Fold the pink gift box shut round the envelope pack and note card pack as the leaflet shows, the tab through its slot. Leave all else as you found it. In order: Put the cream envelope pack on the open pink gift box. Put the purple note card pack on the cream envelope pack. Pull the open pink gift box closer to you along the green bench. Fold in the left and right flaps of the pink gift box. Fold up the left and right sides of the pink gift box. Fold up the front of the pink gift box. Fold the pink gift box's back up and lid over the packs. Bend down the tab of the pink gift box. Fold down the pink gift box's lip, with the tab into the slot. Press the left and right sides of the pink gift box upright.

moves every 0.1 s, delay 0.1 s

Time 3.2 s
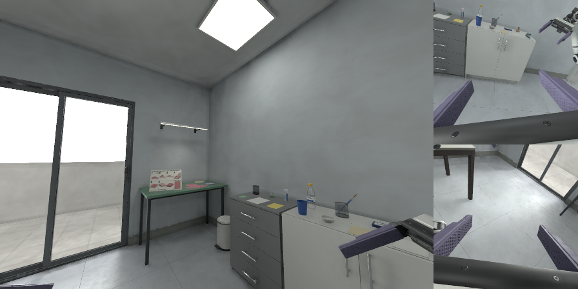C496 R568558323417550525521486597128e630582258 L426561317586528542550462422128e375594234 E489495

hold
E502510
E508534
E517568
E525600
E529620
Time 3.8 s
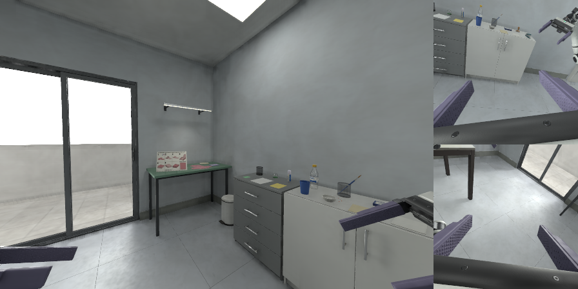C506 R572555319418550529525486596128e631578251 L430558319588528539547462420128e375590238 E491505

E530623
E526609
E519579
hold
hold
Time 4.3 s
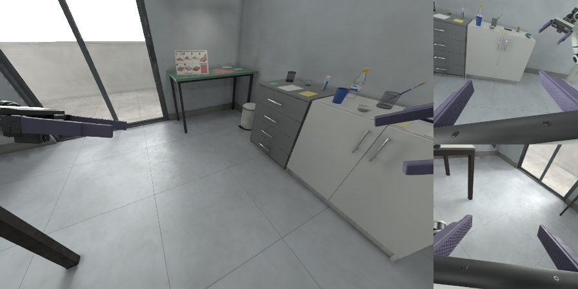C537 R583543308423550539538486592128e633567233 L442546327592528526536462415128e378578255 E499536

hold
hold
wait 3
R500499500 L500499500
R500495500e500495500 L500495500e500495500
R500490500e500490500 L500490500e500490500
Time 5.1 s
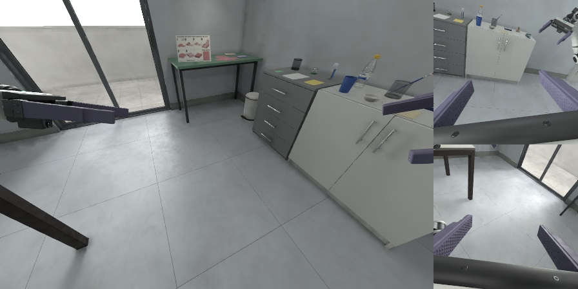C541 R585541308423550540539486591128e633565231 L444544329593528525534462414128e378577257 E500540

R500485500e500485500 L500485500e500484499
R500480500e500480500 L500480500e500480500
R500476500e501476500 L500476500e500477501
R500474500e502474500 L500474500e500476502
R500476500e501476500 L500476500e500477501
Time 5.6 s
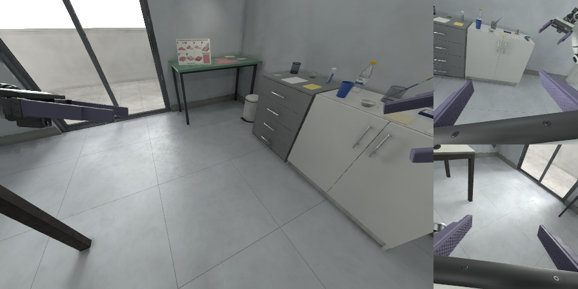C541 R585541308423550540539486591128e633566232 L444544329593528525534462414128e378578258 E500540

R500477500e500478500 L500478500e500478500
R500478500e500479500 L500479500e500479500
R500480500e500481500 L500480500e500480500
R500480500e500481500 L500480500e500480500
R500479500e500480500 L500479500e500479500
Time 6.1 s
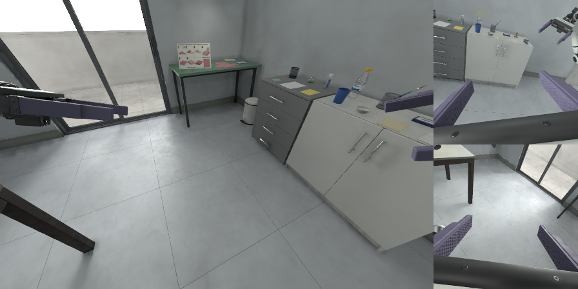C541 R585540308423550540539486591128e633564231 L444543329593528525534462414128e378577258 E500540

R500479500e500479500 L500479500e500479500
R500481500e500481500 L500480500e500480499
R500481500e500481500 L500481500e500481500
R500482500e500482500 L500482500e500482500
R500482500e500482500 L500482500e500482500
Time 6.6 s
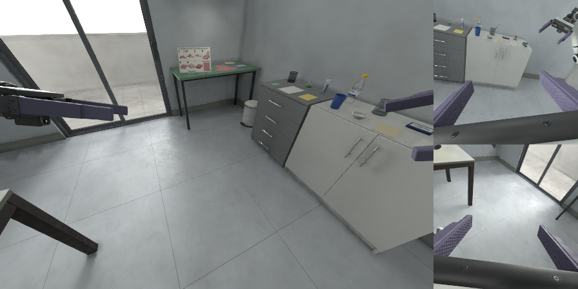C541 R585540308423550540539486591128e633564232 L444543329593528525534462414128e378577258 E500540

R500482500e500482500 L500482500e500482500
R500481500e500481500 L500481500e500482500
R500482500e500482500 L500482500e500482500
R500483500e499483500 L500483500e500482499
R500483500e499484500 L500484500e501482499
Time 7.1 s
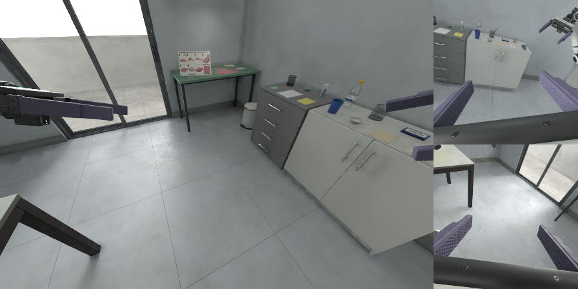C541 R585540308423550540539486591128e634563231 L444543329593528525534462414128e378576258 E500540

R500485500e498485500 L500486500e501483498
R500491500e499490500 L500491500e501488498
R500497500 L500496500
hold
hold
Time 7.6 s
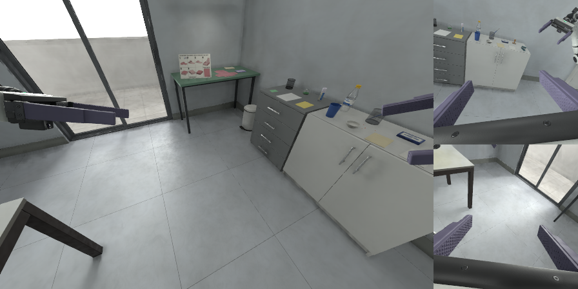C541 R585542308423550541539486591128e633566231 L444545329593528525534462414128e378577257 E500540

hold
hold
R506499529511505494500 L490510506495495509500
R512497559523511487500 L479520511491489518500
R517492569529513482500 L473523511490487521500
R521486567531513479500 L470522508489487521500
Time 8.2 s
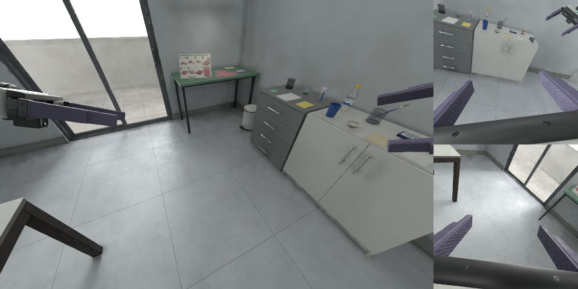C541 R587541320431549554544468584128e633563232 L440549331586542530546462420128e375572256 E500540

R524478564533512475500 L467520506489486521500
R524470560535511471500 L465518503489486521500
R521460552537510468500 L463516500489487520500
R516453543537509465500 L461513498490487520500
R508448533536509464500 L459510496490487521500e498479505
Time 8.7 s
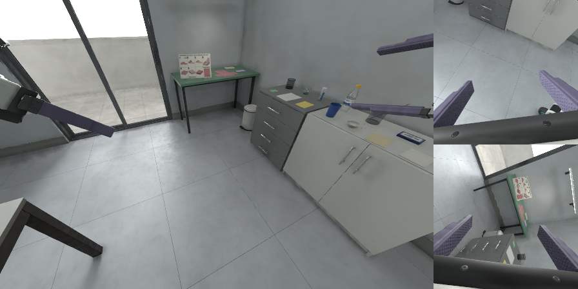C541 R599529353466529590524411538128e635555234 L421560334554576535577472443128e370558256 E500540

R500444523535508463500 L458507493489488521500e498476505
R491442514534506462500 L457504491489487521500e498476503
R482441506533506461500 L460502490490488520500e499479503
R474444497532506462500 L476500492494493512500e500488502
R466449490532505463500 L491500497498497504500e500496501
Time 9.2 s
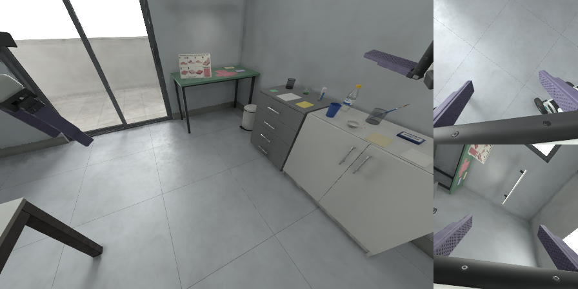C541 R598499364483484597456413478128e633556244 L399564330512596526594497467128e369546258 E500540

R456453483533505461500
R448459477533505460500
R444469473532504462500 L501499500
R443479471530503464500
R442490469529503465500
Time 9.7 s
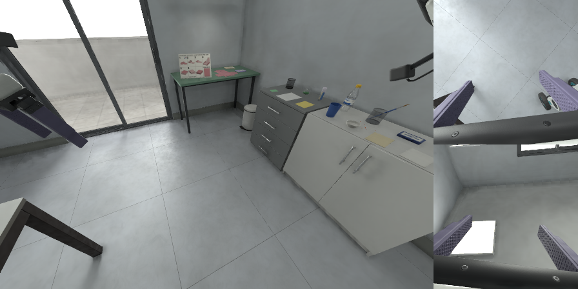C541 R573476355465448577413488452128e630557253 L397563329508597525595500469128e369545258 E500540

R441498467529502466500
R440508466529501466500
R441516465529500466500
R446525466529499467500
R451532469528499468500
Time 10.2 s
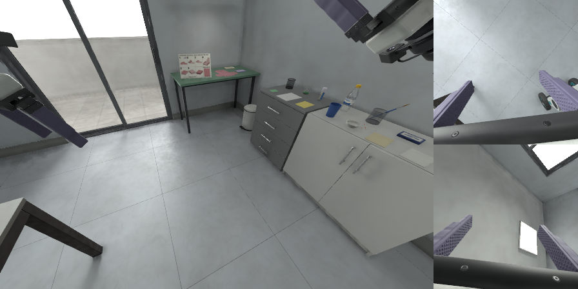C541 R540476337430447549430566472128e629552256 L397563329508597525595500469128e369545258 E500540

R454542471528498468500
R457549471528497467500
R463555474527495467500
R471558477526495468500
R480561482525494469500
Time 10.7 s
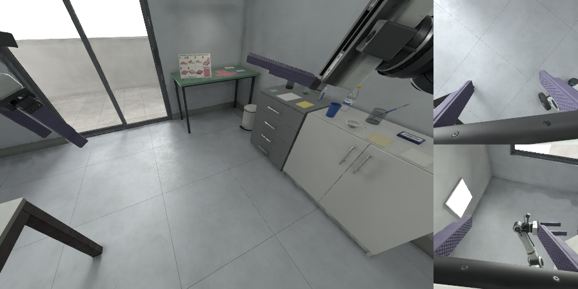C541 R516500321405480524484597517128e629546259 L397563329508597525595500469128e369545258 E500540

R487564485525493469500
R496568489526492467500
R504571492525490466500
R512570496523490466500
R520565500522490467500
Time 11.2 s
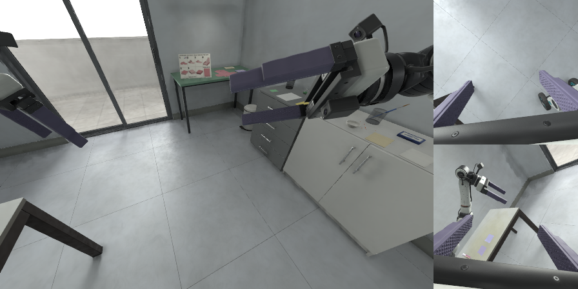C541 R510536314406532513533571562128e628543261 L397563329508596525595500469128e369545258 E500540

R531562504521489466500
R540560507520488464500
R546553510517489465500
R550544512515490466500e498492503
R557536514514489464500e498489503
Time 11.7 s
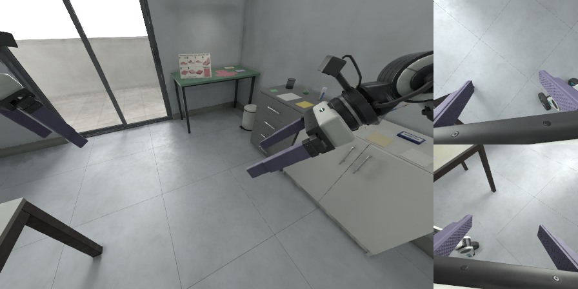C541 R525567315435574517545520587128e627541263 L397563329508596525595500469128e369545258 E500540

R564529516514489462500
R566520516511490463500
R562511514508492467500
R538504508505496480500
R512501503502499493500
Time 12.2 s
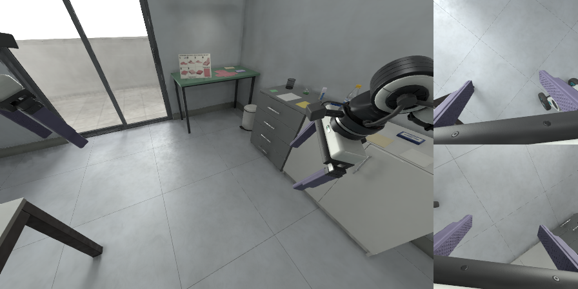C541 R558584323489595530523473594128e627538263 L397564329508596525595500469128e369545258 E500540

hold
R499500500
hold
hold
hold
B503500500
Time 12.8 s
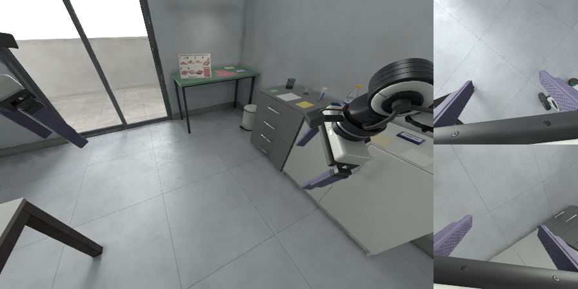C541 R565584324500595532518468593128e627538263 L397563329508596525595500469128e369545258 E500540

B507500500
B511500501
B514500501
B517500501
B521500501
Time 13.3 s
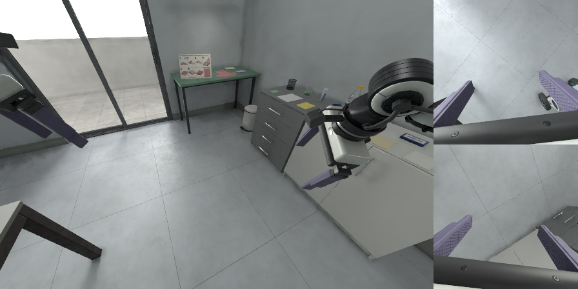C541 R565584324500595532518468593128e627538262 L397563330508596525595500469128e369545257 E500540

B524500502
B528500502
B531500502
B534500502
B537500502
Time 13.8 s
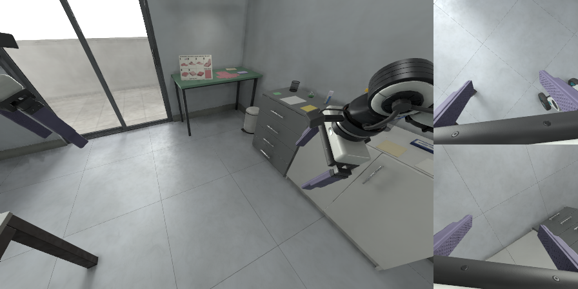C541 R565584324500595532518468593128e627538261 L397563329508596525595500469128e369545256 E500540

B540500502
B543500502
B546500503
B548500503
B551500503
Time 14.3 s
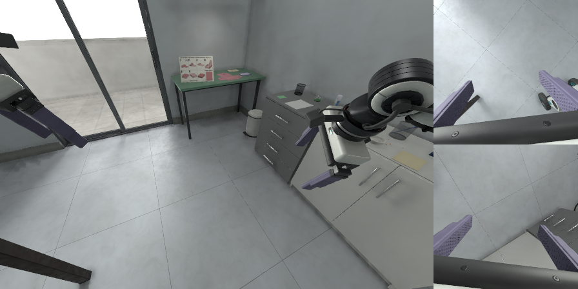C541 R565584324500595532518468593128e626538263 L397563329508596525595500469128e369545258 E500540

B554500503
B556501503
B559501503
B561500504
B563500504
